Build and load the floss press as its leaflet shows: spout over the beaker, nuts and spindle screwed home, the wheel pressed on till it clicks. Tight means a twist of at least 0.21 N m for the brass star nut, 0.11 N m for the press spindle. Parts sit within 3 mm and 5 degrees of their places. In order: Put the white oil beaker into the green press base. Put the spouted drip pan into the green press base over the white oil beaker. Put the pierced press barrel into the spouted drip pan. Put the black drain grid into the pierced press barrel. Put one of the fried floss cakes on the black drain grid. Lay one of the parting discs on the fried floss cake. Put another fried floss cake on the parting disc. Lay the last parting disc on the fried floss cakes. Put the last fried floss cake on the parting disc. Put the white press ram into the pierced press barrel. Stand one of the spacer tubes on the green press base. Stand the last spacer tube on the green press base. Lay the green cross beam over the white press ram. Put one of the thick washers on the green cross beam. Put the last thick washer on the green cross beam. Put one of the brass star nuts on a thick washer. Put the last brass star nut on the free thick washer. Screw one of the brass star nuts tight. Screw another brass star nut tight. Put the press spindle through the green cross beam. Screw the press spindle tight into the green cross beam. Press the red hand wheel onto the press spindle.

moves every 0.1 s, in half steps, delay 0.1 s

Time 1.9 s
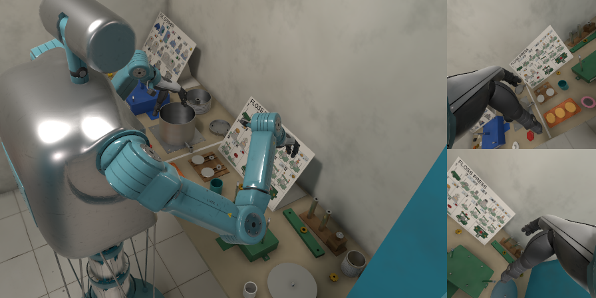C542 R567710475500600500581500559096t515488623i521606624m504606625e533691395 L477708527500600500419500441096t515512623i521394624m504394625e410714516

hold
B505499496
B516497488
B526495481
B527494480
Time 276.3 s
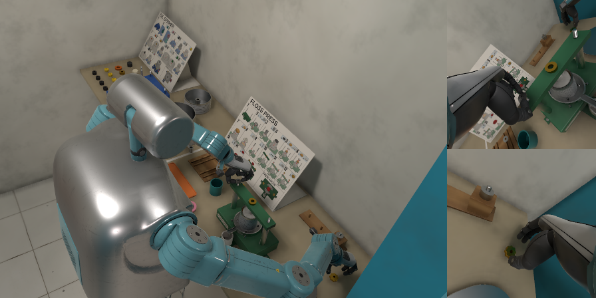C542 R633800431500600500599500510044t515517624i524576625m507577625e567723375 L543764496500600500405500470009t518471607i518437608m507456565e463723536

L500508500
L500508500
L499508498
L499506498t499498499i501505497m500499499
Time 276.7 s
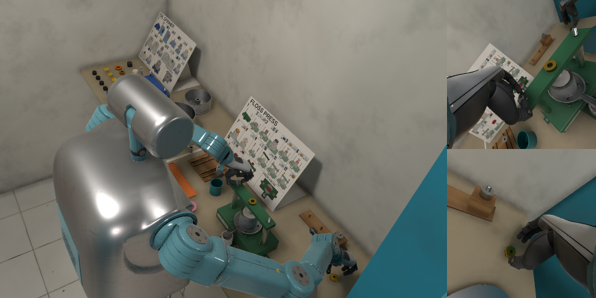C542 R633800431500600500599500510044t515517624i524576625m507577625e567723375 L543765496500600500405500470009t518471607i518437608m507456565e462723535

L500504500
hold
hold
hold
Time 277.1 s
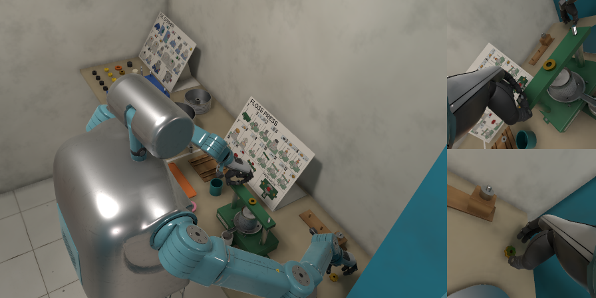C542 R633800431500600500599500510044t515517624i524576625m507577625e567723375 L543766496500600500405500470010t517471607i518437608m507455564e462724535

Lt500499499i501502499
Lt501500500i500501500
Lt500501500i500499500
Lt500502500i500498500
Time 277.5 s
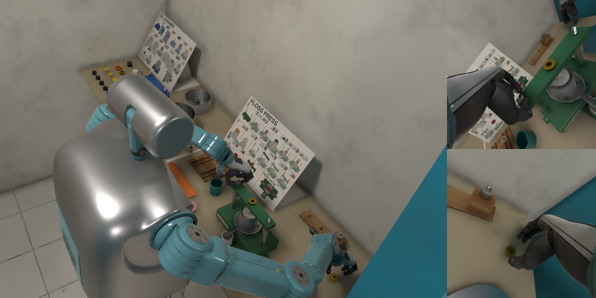C542 R633800431500600500599500510044t515517624i524576625m507577625e567723375 L543766496500600500405500470010t518471607i518437608m507455564e462724535

Lt499503500i499497500
Lt499507501i499493500m500501504
Lt499505501m500500506
Lt500503499m500500506
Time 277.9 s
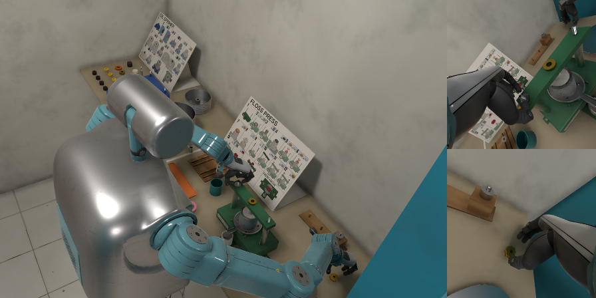C542 R633800431500600500599500510044t515517624i524576625m507577625e567723375 L543766496500600500405500470018t517476608i517432608m507456566e462724535

Li500498500m500500506
hold
L500492500
L500478500
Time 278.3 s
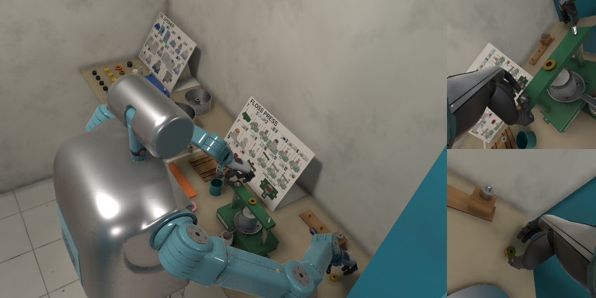C542 R633800431500600500599500510044t515517624i524576625m507577625e567723375 L543766496500600500405500470020t517478606i517429608m507456573e462724535

L498476514m500500501
L491488539500498500500
L485510564500496500500
L480536582500496500500
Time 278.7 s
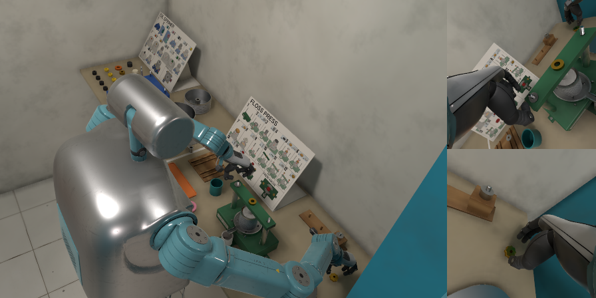C542 R633800431500600500599500510044t515517624i524576625m507577625e567723375 L542763501500600500405500469021t517478606i517428608m507456574e460721537

L477554590500494500500
L478560591500494500500e443494515
L479562589500496500500e450494512
L479562589500496500500e459496507
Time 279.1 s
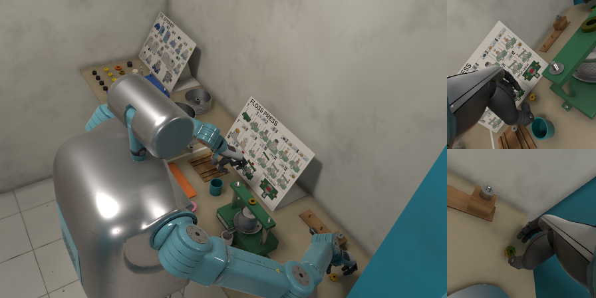C542 R633799431500600500599500510044t515517624i524576625m507577625e567723375 L537774520500600500406500466021t517478606i517428608m507456574e448721541

L478564587500494500500
L478564587
L477564585502496499500
L480564586502494499500
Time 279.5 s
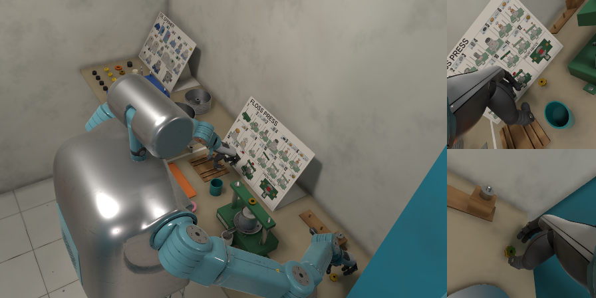C542 R633800431500600500599500510044t515517624i524576625m507577625e567723375 L533788539499600500407499463021t517478606i517428608m507456574e441720542

L482560581499494498500
L484552571499494498500
L487540554502496499500
L492526535502496499500
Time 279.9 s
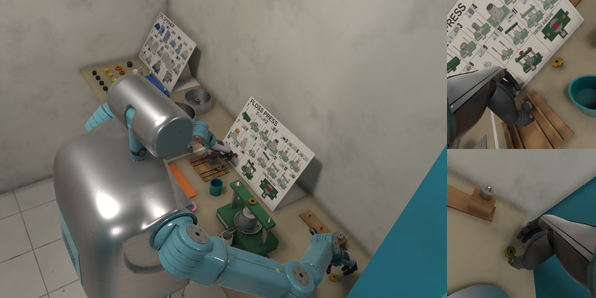C542 R633800431500600500599500510044t515517624i524576625m507577625e567723375 L529800555500600499409500459021t517478606i517428608m507456574e440722541

L495514518
hold
hold
hold
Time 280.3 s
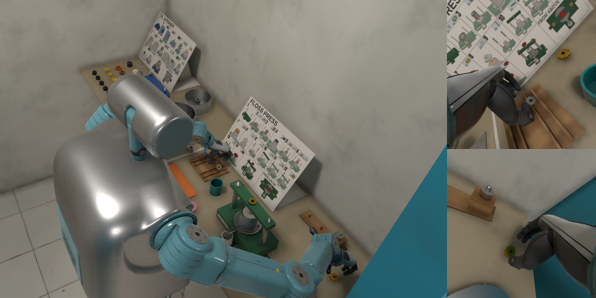C542 R633800431500600500599500510044t515517624i524576625m507577625e567723375 L528802559500600500409500458021t517478606i517428608m507456574e441723541

L501500502
hold
hold
hold
L500500500507500506500
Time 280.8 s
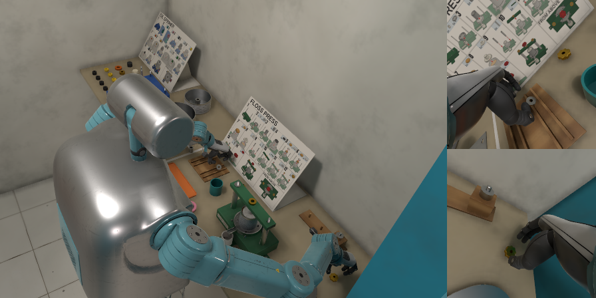C542 R633800431500600500599500510044t515517624i524576625m507577625e567723375 L528802559500600500409500458021t517478606i517428608m507456574e441723541

L502504499516500510500
L504506498523500516500
L502510499528500518500e527508492
L503510497531500519500
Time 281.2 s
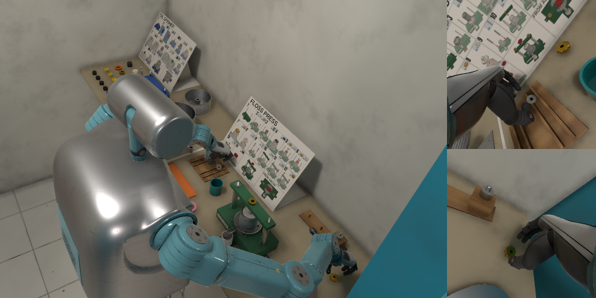C542 R633800431500600500599500510044t515517624i524576625m507577625e567723375 L528803559492599512409498458021t517478606i517428608m507456574e443725540

L503512497531500521500
L503512497530500522500
L503512497529500520500
L503512497525500517500
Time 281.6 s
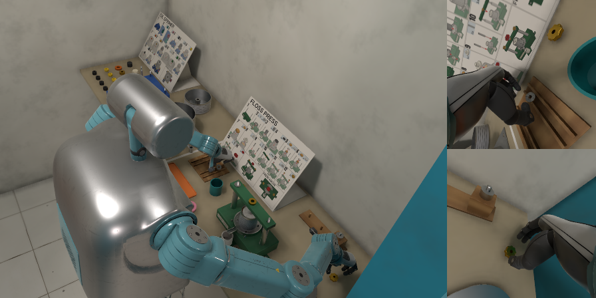C542 R633800431500600500599500510044t515517624i524576625m507577625e567723375 L528805559478591534410494457021t517478606i517428608m507456574e450727537

L503512497521500512500
L502510499512500508500
L499512498
L497512499
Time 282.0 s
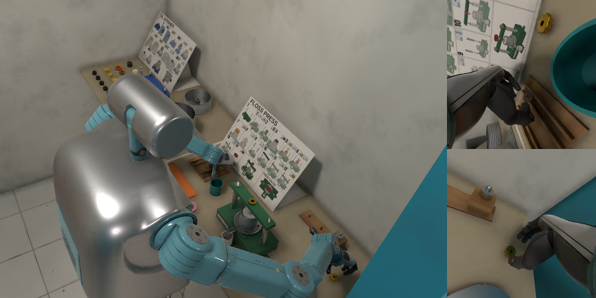C542 R633800431500600500599500510044t515517624i524576625m507577625e567723375 L529808559471585545410492456021t517478606i517428608m507456574e456731533

L499510498
L500510500
L500510500
L500508500
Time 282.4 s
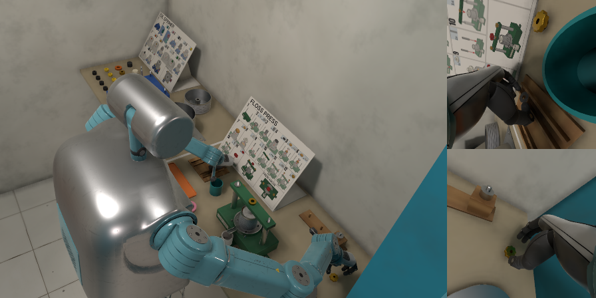C542 R633800431500600500599500510044t515517624i524576625m507577625e567723375 L528810559471585545410492456021t517478606i517428608m507456574e456731532

L500504500
L500502500
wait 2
Lt500497500i500503500
Lt500495500i500505500
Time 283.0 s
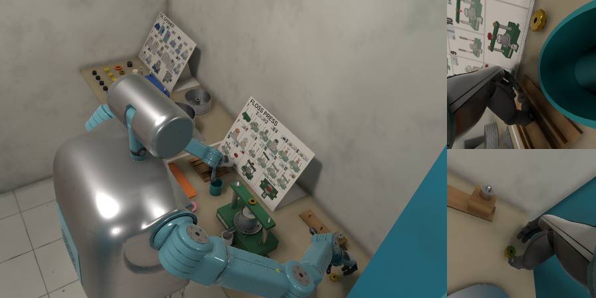C542 R633800431500600500599500510044t515517624i524576625m507577625e567723375 L528811559471585545410492456021t517478606i517428608m507456574e456732532

Li500505500
Li501505500
Lt501498500i501505500
Li501505500
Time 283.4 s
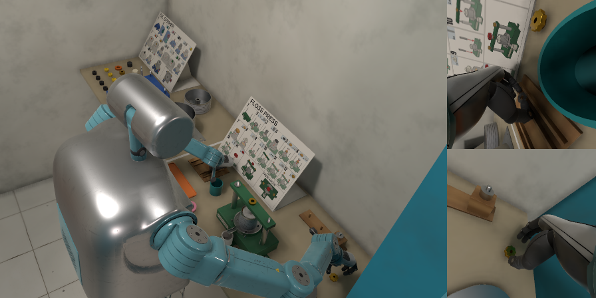C542 R633800431500600500599500510044t515517624i524576625m507577625e567723375 L528811559471585545410492456013t517473606i517434608m507456574e456732532

Lt500498500i500505500
Lt500497500i500505500
Lt500499499i500502499
Lt500497498i501503497m500500497
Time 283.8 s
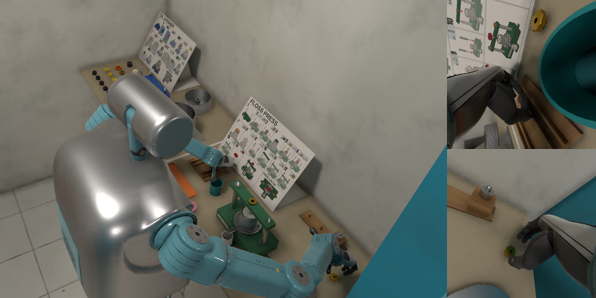C542 R633800431500600500599500510044t515517624i524576625m507577625e567723375 L528811559471585545410492456010t517472607i518438609m507456574e456732532

L498500501
L500488500t500496499i501506498m500500497
L500472500i501506498m500500497
L503450497497502499500
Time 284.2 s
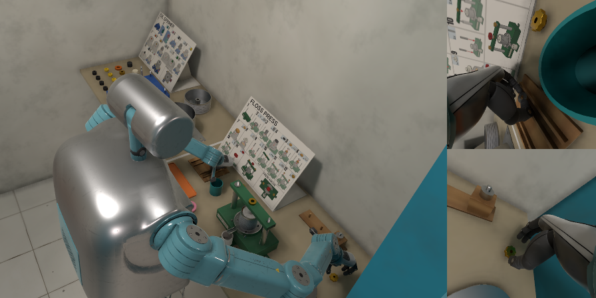C542 R633800431500600500599500510044t515517624i524576625m507577625e567723375 L528810559471585545410492456010t518471607i518437608m507456571e456732532

L504432489494504496500t500496498m500500497e478466530
L510416474493506494500t500497498m500500497e479462531
L516412458490508493500t500496498m500500497e485466524
L522416442489508494500m500500497e497474517
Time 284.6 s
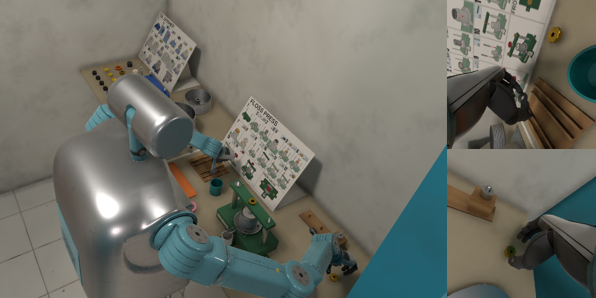C542 R633800431500600500599500510044t515517624i524576625m507577625e567723375 L529796556475587543409493459010t518471607i518437609m507456568e452726537

L527424433489508496500m500499498e509480509
L531436422489508496500e521488502
L535440416489508494500
L535448412487508495500
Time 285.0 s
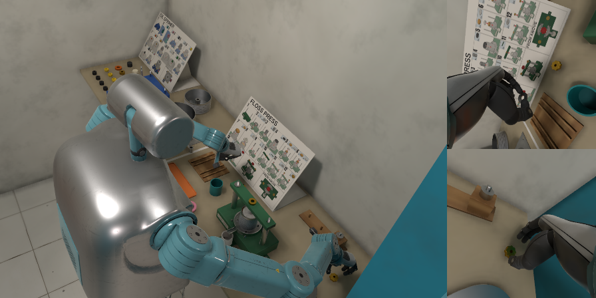C542 R633800431500600500599500510044t515517624i524576625m507577625e567723375 L535780542481591537406494465010t518471607i518437609m507455565e453721540

L535454412489508494500t499498498i501505498
L535458412489508496500m500501501
L536460409489508496500i500504498m500501502e549498482
L537464407487508495500
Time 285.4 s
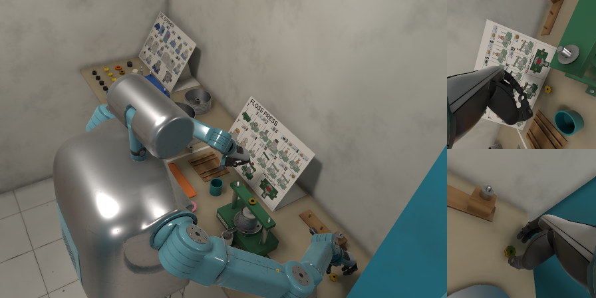C542 R633800431500600500599500510044t515517624i524576625m507577625e567723375 L541771526486594531404496471010t518471607i518437609m507455565e461722537

L537468407488508497500m500500502
L537468407488510497500
L538470408489510494500
L537474407489508494500
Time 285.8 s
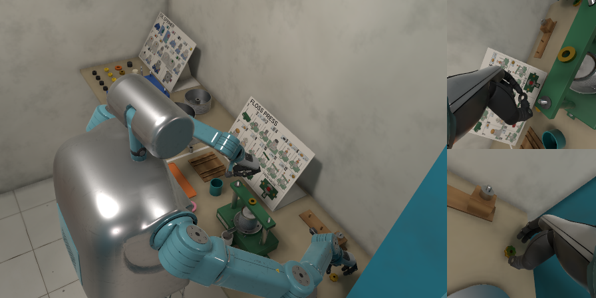C542 R633800431500600500599500510044t515517624i524576625m507577625e567723375 L550763503491597523402496478010t518471607i518437609m507456567e472722531

L539476406488508497500e555496457
L538476404488508497500
L538478404488508497500
L538482404488508497500
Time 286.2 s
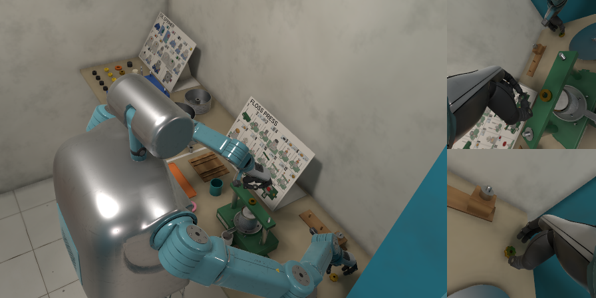C542 R633799431500600500599500510044t515517624i524576625m507577625e567723375 L558757482495599515401497485010t518471607i518437609m507456568e484722522

L537486407487510495500
L533492417489510494500
L528498435489508496500
L518504457490508498500
